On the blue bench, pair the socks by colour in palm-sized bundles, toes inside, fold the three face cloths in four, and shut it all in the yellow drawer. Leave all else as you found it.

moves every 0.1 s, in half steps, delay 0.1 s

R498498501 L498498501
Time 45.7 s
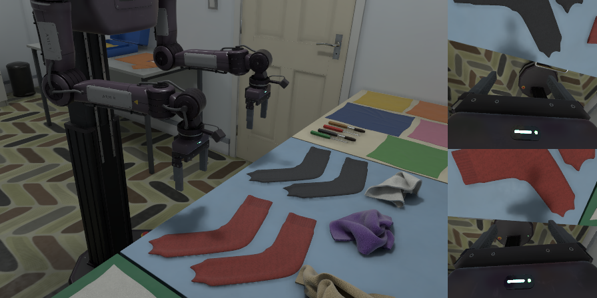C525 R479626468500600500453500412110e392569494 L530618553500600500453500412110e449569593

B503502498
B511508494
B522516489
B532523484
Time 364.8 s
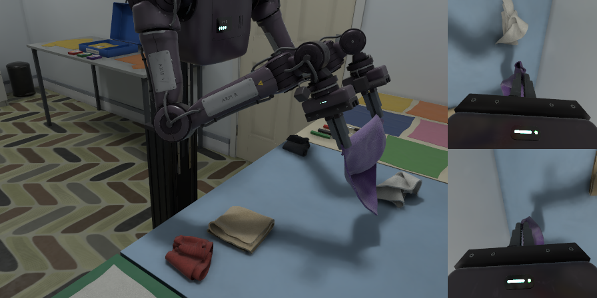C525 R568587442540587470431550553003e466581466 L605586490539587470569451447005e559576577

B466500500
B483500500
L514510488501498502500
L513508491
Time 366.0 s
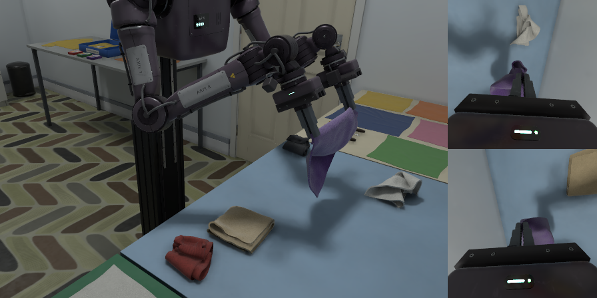C525 R555586452540586470431550553003e455581475 L592586500539587470569450447005e547576585

hold
hold
hold
hold
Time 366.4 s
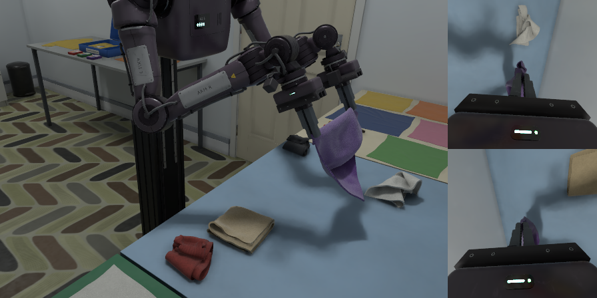C525 R555586452540586470431550553003e454581475 L592585500540587469569450447005e547576585

hold
hold
hold
hold
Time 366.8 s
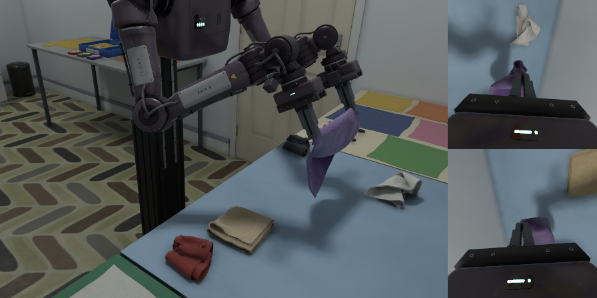C525 R555586452540586470431550553003e455581475 L592586500539587470569450447005e547576585

hold
hold
hold
hold
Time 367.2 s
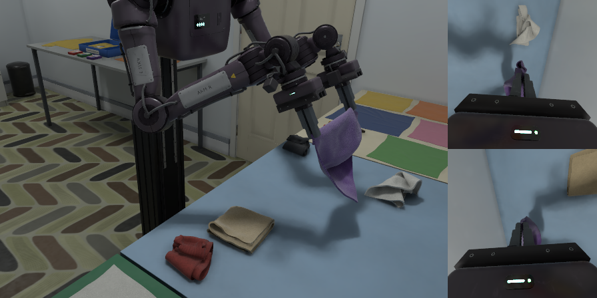C525 R555586452540586470431550553003e455581475 L592586500539587469569450447005e547576585

hold
hold
hold
hold
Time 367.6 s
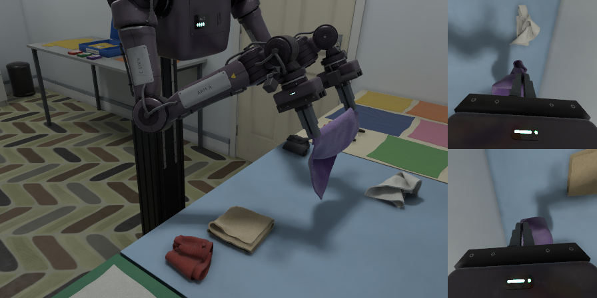C525 R555586452540586470431550553003e455581475 L592586500539587469569450447005e547576585

hold
hold
hold
hold
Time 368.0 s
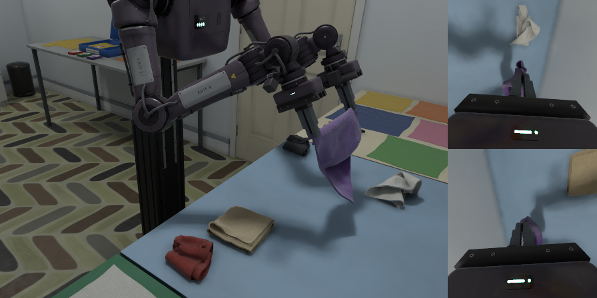C525 R555586452540586470431550553003e455581475 L592586500539587469569450447005e547576585

hold
hold
hold
hold
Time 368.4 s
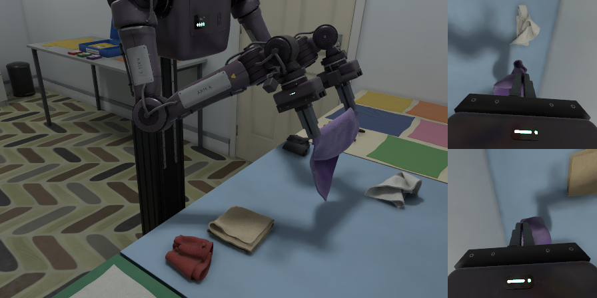C525 R555586452540586470431550553003e455581475 L592586500539587469569450447005e547576585

hold
hold
hold
hold
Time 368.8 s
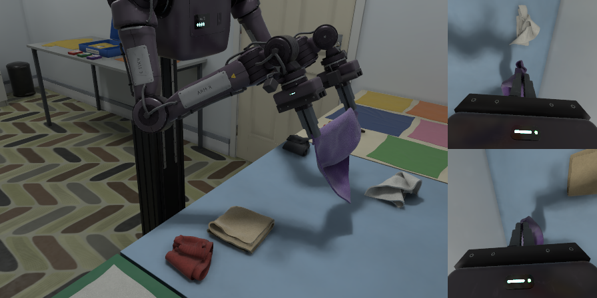C525 R555586452540586470431550553003e455581475 L592586500539587469569450447005e547576585

hold
hold
hold
hold
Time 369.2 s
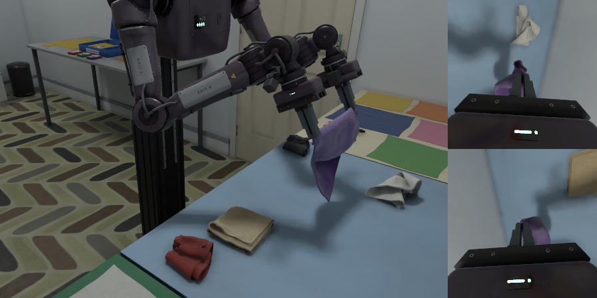C525 R555586452540586470431550553003e455581475 L592586500539587469569450447005e547576585

hold
hold
hold
hold
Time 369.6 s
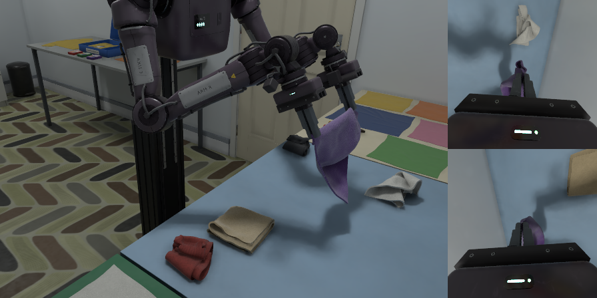C525 R555586452540586470431550553003e455581475 L592586500539587469569450447005e547576585

hold
hold
hold
hold
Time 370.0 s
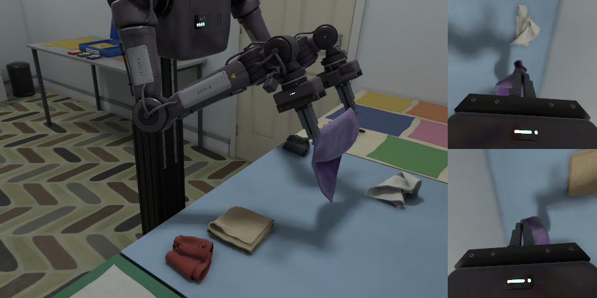C525 R555586452540586470431550553003e455581475 L592586500539587469569450447005e547576585

hold
hold
hold
hold
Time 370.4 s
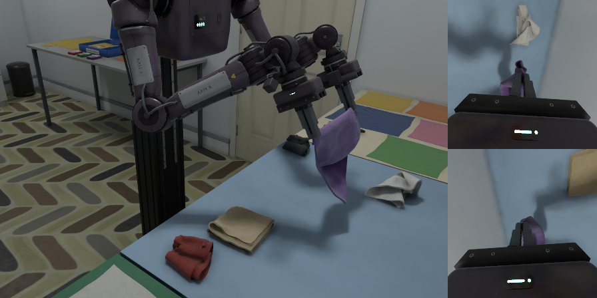C525 R555586452540586470431550553003e455581475 L592586500539587469569450447005e547576585

hold
hold
hold
hold
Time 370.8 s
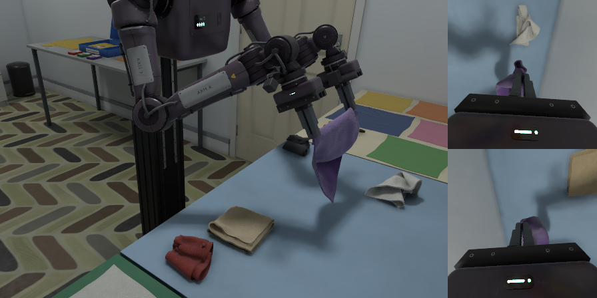C525 R555586452540586470431550553003e455581475 L592586500539587469569450447005e547576585

hold
hold
hold
hold
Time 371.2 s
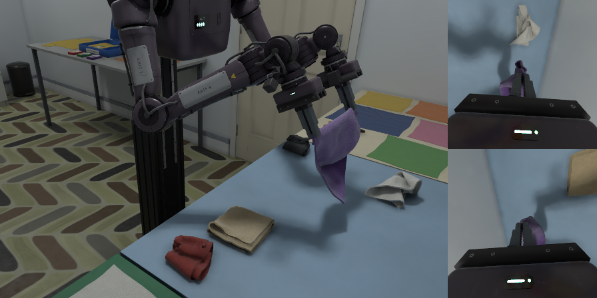C525 R555586452540586470431550553003e455581475 L592586500539587469569450447005e547576585

hold
hold
hold
hold
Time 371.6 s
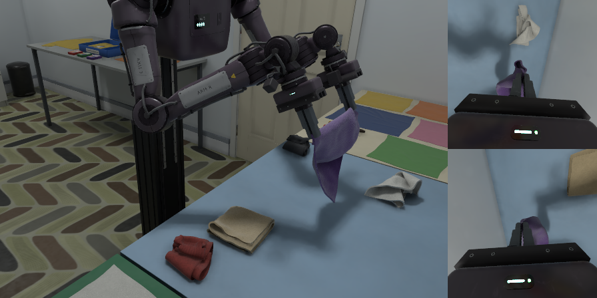C525 R555586452540586470431550553003e455581475 L592586500539587469569450447005e547576585

hold
hold
hold
hold
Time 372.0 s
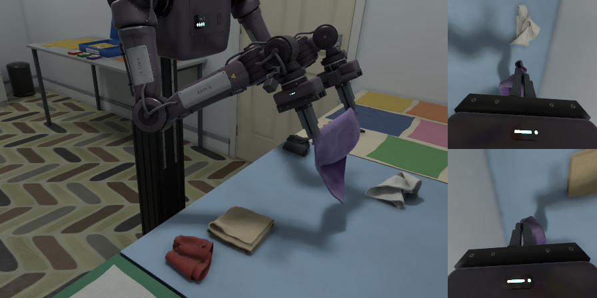C525 R555586452540586470431550553003e455581475 L592586500539587469569450447005e547576585

hold
hold
hold
hold
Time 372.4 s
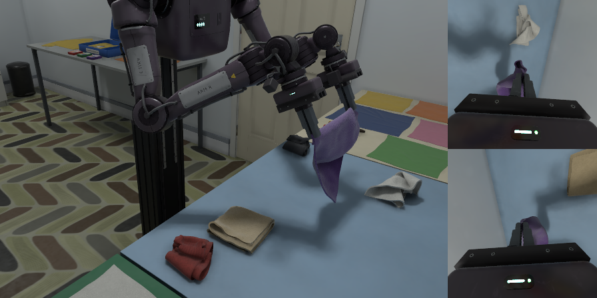C525 R555586452540586470431550553003e455581475 L592586500539587469569450447005e547576585

hold
hold
hold
hold
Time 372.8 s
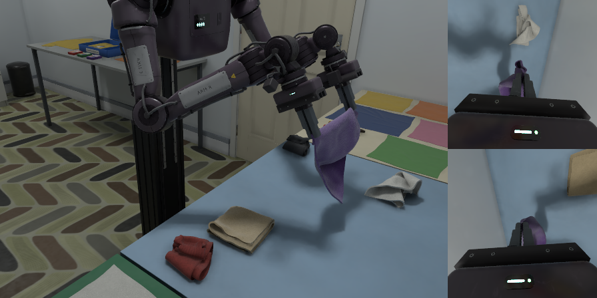C525 R555586452540586470431550553003e455581475 L592586500539587469569450447005e547576585

hold
hold
hold
hold
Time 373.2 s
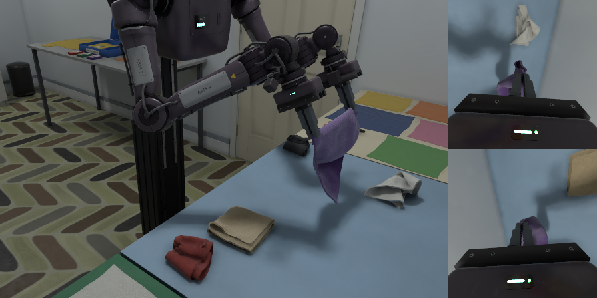C525 R555586452540586470431550553003e455581475 L592586500539587469569450447005e547576585

hold
hold
R505530494501500502500 L507530495501500502500
R512562489502500503500 L513562491
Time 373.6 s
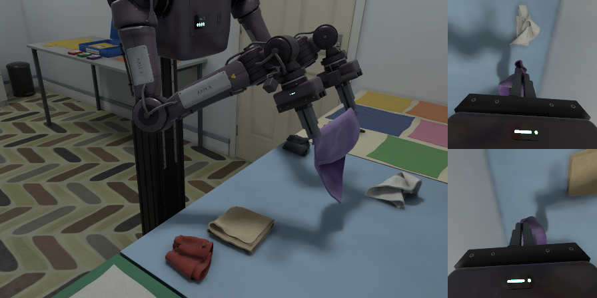C525 R555586452540586470431550553003e455581475 L592586500539587469569450447005e547576585

R510574490502502503500 L512574492502498503500
R504572492502502503500 L507570495504498502500
R497570499502500503500 L498572501504500502500
R490570507502500503500 L491572508503500505500
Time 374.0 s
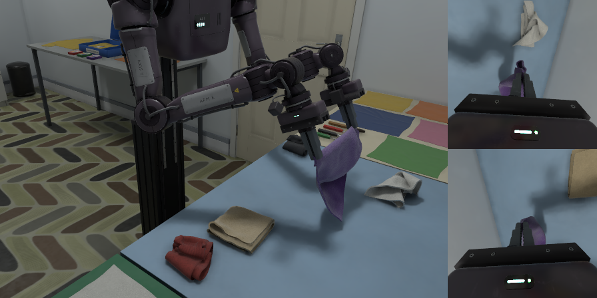C525 R558601449537588471430547554003e454583481 L595601498537588471570453446005e531582577

R485566510505502504500 L485566513503498505500
R482558512505502504500 L483558514505498504500
R478546517503500505500 L479546519505500504500
R473536521503500505500 L473534521503500505500
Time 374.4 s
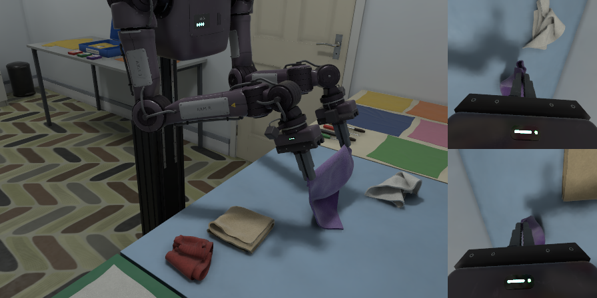C525 R555616451534590474429543555003e451585487 L593616500534590474572457445005e517585573

R465528527503500505500 L466528528503500505500
R458524531505500507500 L459524533505500507500
R453520537505500507500 L453520537505498507500
R451520538505502507500 L451520541505498507500
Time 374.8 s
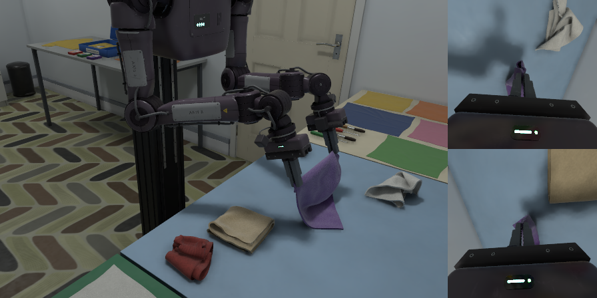C525 R548623457530592477427538556003e445586490 L585623505530592476573462444005e510586577

R449520539505502507500 L451522541505500507500
R448520538505500507500 L449522539506500505500
R449522539505500507500 L449522539506500505500
R448524541505500507500 L451522541505500507500
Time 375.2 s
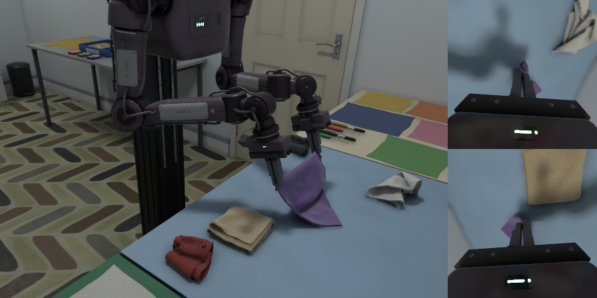C525 R537628465526594480425533558003e435586491 L574628514526594480575467443005e506587586

R446522542505500507500 L449522542505500507500
R444522543505500507500 L446522544506500505500
R444522543505500507500 L444522543506500505500
R446520542505500507500 L444520543505500507500
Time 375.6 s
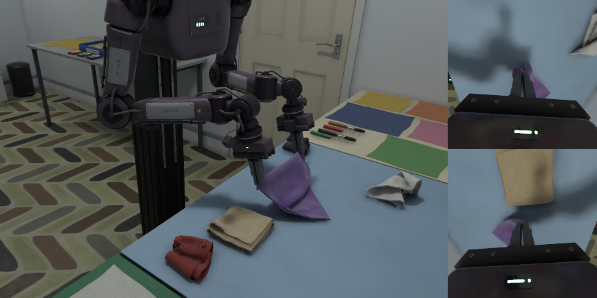C525 R525633474522596483424528558003e425585492 L563633523522596483576472442005e499586595

R446518542506500508500 L447520543505500507500
R446518542507502507500 L447518543505500507500
R446518542507500507500 L446516542507500507500
R449514539505500507500 L449514539507500507500
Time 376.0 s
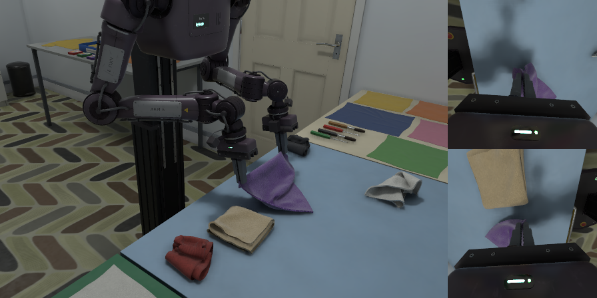C525 R513637483517598487423522560003e415582493 L551637532517598486577478441005e489583603

R468508524 L472510526
L490504510
R500500500501500502500
hold
